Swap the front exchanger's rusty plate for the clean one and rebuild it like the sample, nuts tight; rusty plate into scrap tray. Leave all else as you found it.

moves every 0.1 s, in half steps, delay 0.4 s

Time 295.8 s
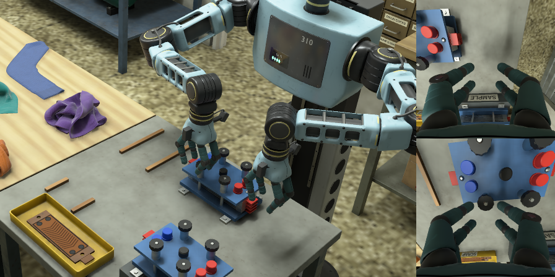C536 R519752573500600500569500428038t518473631i519527631m481526631r481474630e489708643 L559747537500600500571500429038t519527631i519473631m481473631r481527631e635686530

R467494558500372500500 L427510570499496502500
R465496561500372500500 L449534552500496503500
R465496564500372500500 L471550531
R462496567502372501500 L489552514
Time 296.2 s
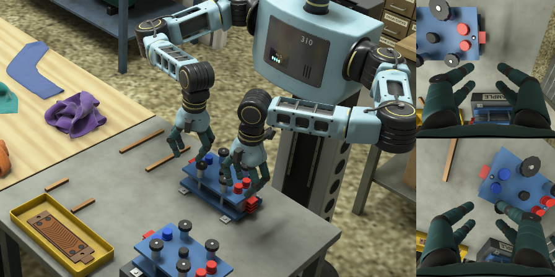C536 R513748580500600500599500484038t518473631i519527631m481527631r481473631e484705650 L545747549501600500573499431038t519527631i519473631m481473631r481527631e619686531

R464496566502380501500 L499538504
R465496561502392501500 L502522501
R474498546500418500500
R486498527500452500500
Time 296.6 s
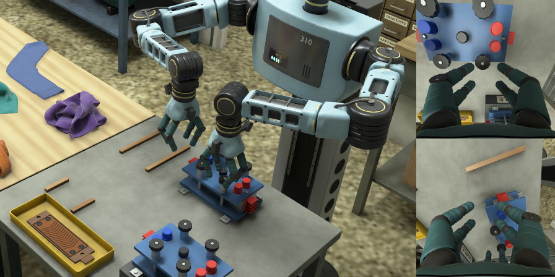C536 R507748590501600499581500558038t518473631i519527631m481527631r481473631e479703661 L534751559501600500574499433038t519527631i519473631m481473631r481527631e606688535

hold
L503498500
hold
hold
